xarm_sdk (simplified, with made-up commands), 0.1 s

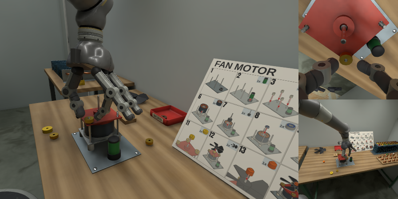R 400 -448 924, -14 -13 -98, 53 -85 4, 30, tips 0 -28 175, 30 124 158, 0 25 178, -30 123 159. Camera 223 -852 1111, 66 67 -33, 73 -69 5
arm.set_servo_cartesian([400.3, -448.3, 923.6, 178.0, 10.7, 31.5])
arm.set_gripper_position(169)
arm.move_thumb(0.0, -28.2, 175.4)
arm.move_index(30.3, 123.5, 158.1)
arm.move_middle(0.0, 25.3, 177.7)
arm.move_ring(-30.3, 122.8, 158.6)

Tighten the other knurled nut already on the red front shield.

arm.set_servo_cartesian([399.8, -449.6, 934.3, 177.4, 0.5, 37.0])
arm.set_gripper_position(170)
arm.move_thumb(0.0, -27.8, 175.4)
arm.move_index(30.3, 123.5, 158.4)
arm.move_middle(0.0, 24.7, 177.6)
arm.move_ring(-30.3, 123.4, 158.0)
